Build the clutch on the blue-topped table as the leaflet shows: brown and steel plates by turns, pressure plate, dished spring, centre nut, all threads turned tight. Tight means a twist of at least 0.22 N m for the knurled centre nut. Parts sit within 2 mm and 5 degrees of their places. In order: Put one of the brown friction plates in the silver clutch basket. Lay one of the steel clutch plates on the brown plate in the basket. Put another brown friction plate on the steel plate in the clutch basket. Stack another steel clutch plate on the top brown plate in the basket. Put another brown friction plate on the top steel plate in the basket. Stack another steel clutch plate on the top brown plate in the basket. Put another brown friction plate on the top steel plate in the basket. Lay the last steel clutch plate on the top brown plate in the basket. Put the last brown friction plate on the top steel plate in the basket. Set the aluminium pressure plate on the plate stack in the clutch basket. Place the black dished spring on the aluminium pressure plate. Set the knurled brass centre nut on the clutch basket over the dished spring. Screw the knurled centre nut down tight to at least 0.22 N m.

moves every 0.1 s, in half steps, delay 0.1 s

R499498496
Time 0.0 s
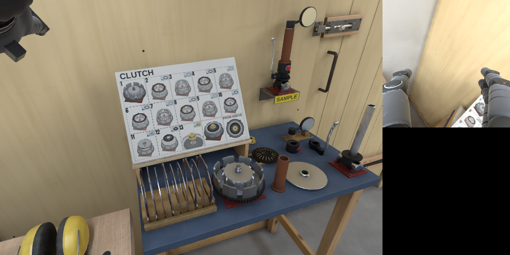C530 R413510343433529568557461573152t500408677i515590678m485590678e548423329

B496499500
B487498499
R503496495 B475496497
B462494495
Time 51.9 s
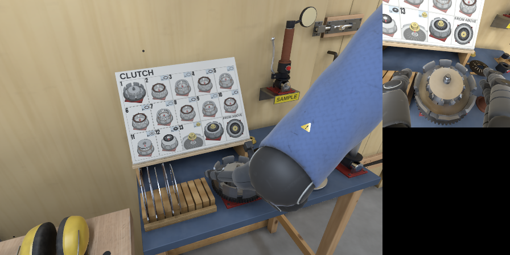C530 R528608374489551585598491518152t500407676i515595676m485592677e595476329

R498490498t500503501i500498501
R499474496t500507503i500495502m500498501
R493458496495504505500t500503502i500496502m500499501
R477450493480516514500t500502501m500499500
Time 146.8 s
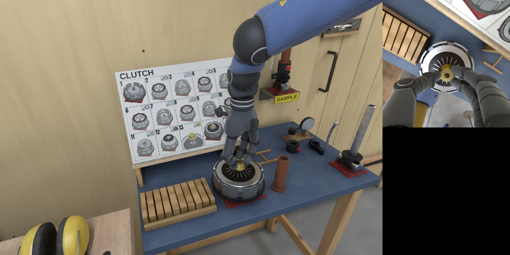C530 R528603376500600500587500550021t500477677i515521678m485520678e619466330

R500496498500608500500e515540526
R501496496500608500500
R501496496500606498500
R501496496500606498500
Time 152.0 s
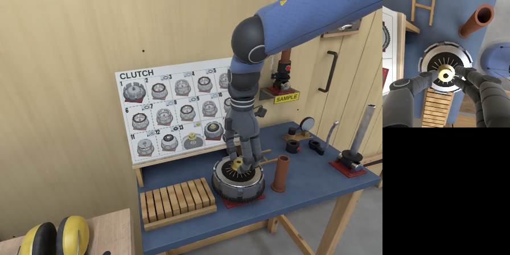C530 R529603376501600500548500412036t500470677i515528678m485529678e621470333

R501496496500390500500e470468477
R500496498500390500500
R498496498500388500500
R498498498500388500500e463470473
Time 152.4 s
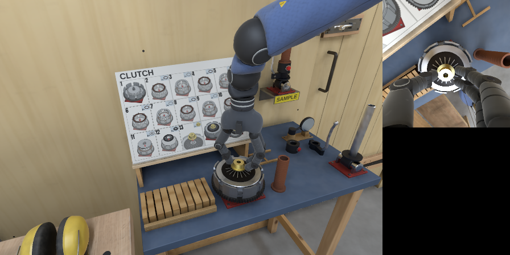C530 R529603376501600500596499472036t500470677i515528678m485529678e615462328

R498496498500392500500
R498496498500398500500e480488487
R500496498500402500500e496504501
R500498498498404500500e501510506
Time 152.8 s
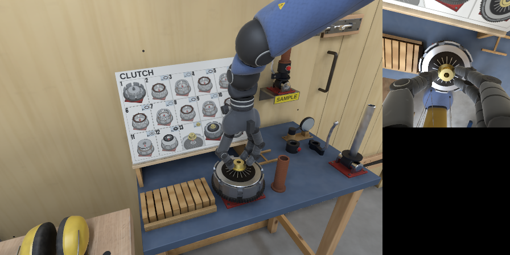C530 R528603376501600501588499547036t500470677i515528678m485529678e609456322

R498498498498404500500e499508506
R497498495500402500500e497508505
R499498496500406500500e497506503
R498496498500434500500
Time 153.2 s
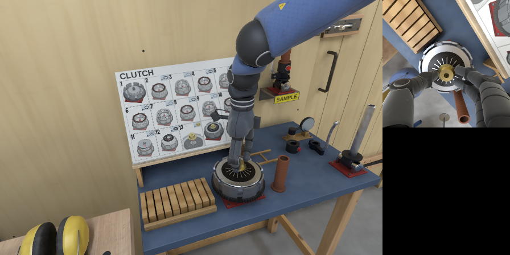C530 R529603375501600500529500596036t500470677i515528678m485529678e610456322

R498496498500472500500e497508505
R498498498500494500500
R500498498
Rt500503500i500498500m500498500
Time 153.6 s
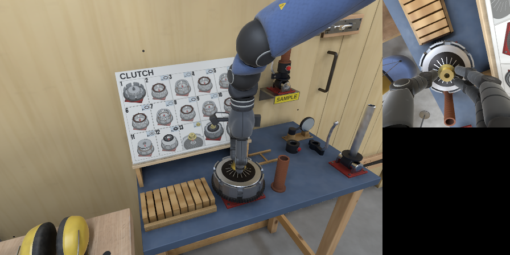C530 R529603376500600500517500599036t500470677i515528678m485529678e610456322

R499496496500502500500t500506500i500495500m500495500
R499498496500504500500e505518513
R498498498500504500500t500506500i500495500m500495500e507520516
R500498500500506500500t500506500i500495500m500495500e504516511
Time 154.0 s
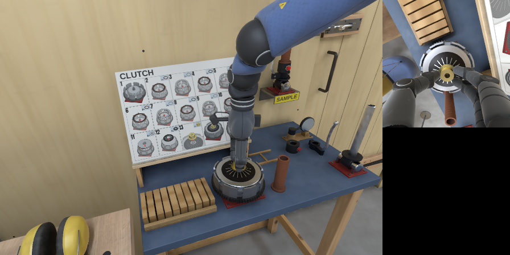C530 R529603375500600500519500598027t500475677i515524678m485525678e611456323

Rt500501499i500495500m500495500e499510506
R500498498500504500500i500500499m500495500
R500498498500506498500t500505498i500498499m500499499
R498498498502510498500t500511497i500495498m500496498
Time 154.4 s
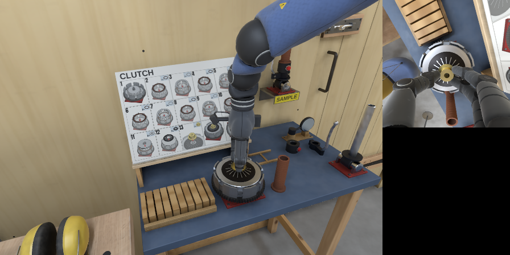C530 R529603376500600500522500598024t500475677i515522678m485521678e612458324

R498496498502518500500t500516495i500490497m500493497
R500496498500530500500t500517495i500489497m500490497
R500496500500558500500
R498496500500588500500
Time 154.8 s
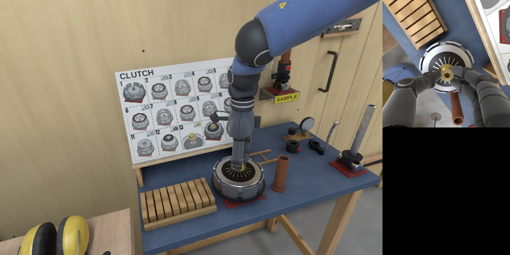C530 R529603375501600500538500593021t500477677i515522678m485520678e613459325

R500498500502608500500
R502498500502614500500t500515494i500489496
R502498498500612500500
R500498498500608500500e517542524
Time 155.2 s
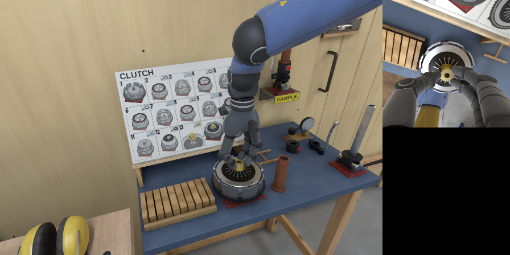C530 R528603376500600500591500542021t500477677i515521678m485520678e619466331

R500498498500608498500
R503498497500608498500
R503498497500606498500
R503498497500608498500e512540521
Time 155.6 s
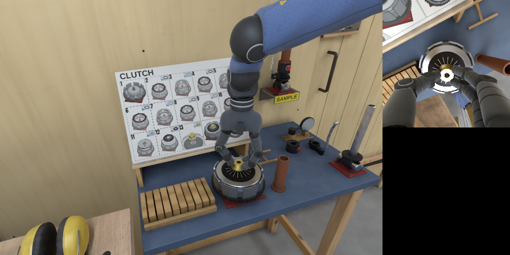C530 R528603376500600500594500466021t500477677i515521678m485519678e623474335

R503498495500608498500
R501498494502608500500
R503498495500608500500e511540517
R503498495500608500500
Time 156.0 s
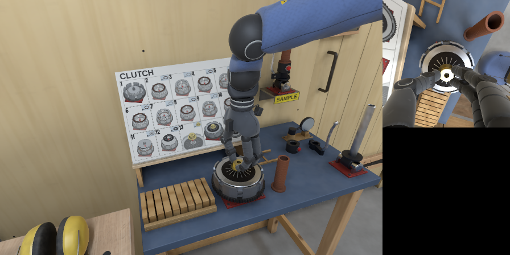C530 R528604376500600501545501410021t500476677i515521677m485519678e627481339

R501498494500606498500
R501498494500604498500
R502498492498602500500e501536513
R500498492500602500500e502532511
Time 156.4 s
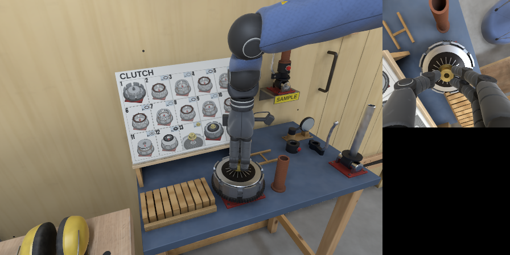C530 R529604376500600501470501404021t500477677i515521677m485519678e629489342

R500498492500602500500e500532510
R500498492500602500500e500532510
R499498494500602500500
R497498493500602500500
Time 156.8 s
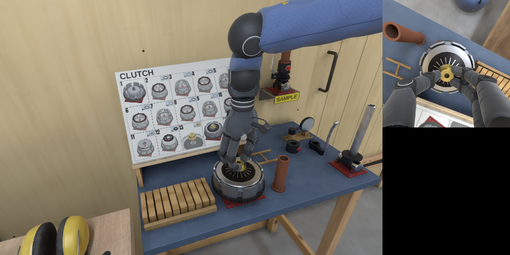C530 R529604376500600501414501449021t500477677i515521677m485519678e631494344

R497498493500602500500
R497498493500602500500e498528508
R497498493500602500500
R497498493500600500500e497516503
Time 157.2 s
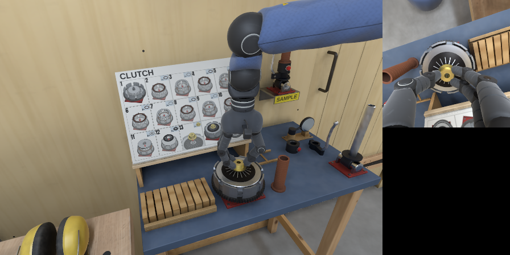C530 R529604376501600501404501528021t500477677i515521677m485519678e631501346

R497498495500596500500e498510502
R495498495500594500500e498510502
R495498495500594500500e494496499
R497498497500592500500e496496499
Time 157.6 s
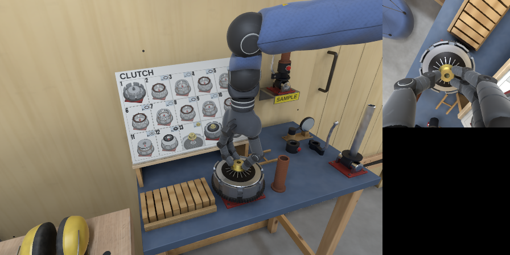C530 R529604376501600500437500578021t500477677i515521677m485520678e631502346

R497498497502572500500
R497498497502540500500
hold
hold
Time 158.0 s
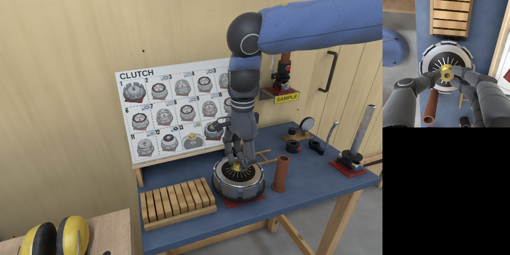C530 R529604376501600501474500597021t500477677i515521677m485520678e631501346

hold
R497496497500496500500t500508498i500495499m500496499e497494497
R497496497500490500500t500499500i500499500m500499500e495482495
R497498497500478500500t500499500i500501500m500501500e494474492
R497498497500462500500t500498500i500503500m500503500
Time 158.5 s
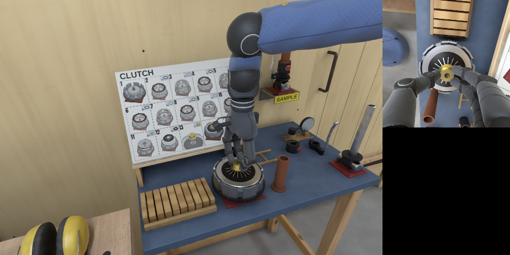C530 R529604376501600501472500596022t500476677i515522678m485520678e631499346

R498498498500436500500t500497500i500504500m500504500
R498498498498412500500t500495500i500506500m500507500
R500498498498400500500t500495499i500504500m500506500
R499496496500398500500t500497499
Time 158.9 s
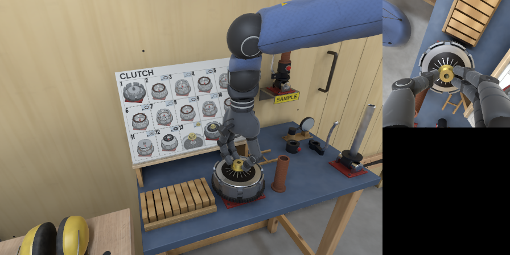C530 R529604376501600500434500575030t500472677i515526678m485524678e630495344

R499496496500398500500t500500499e492476492
R499496496500398500500
R498496498500398500500
R500496500500398500500e488472489
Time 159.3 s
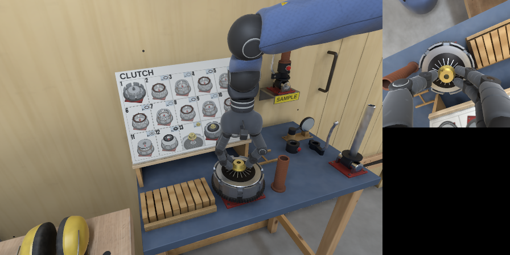C530 R529604375501600500401501512036t500470676i515528678m485528678e629490343

R500496498498398500500
R498496498498396500500
R498498498500394500500e484474488
R498496498500392500500
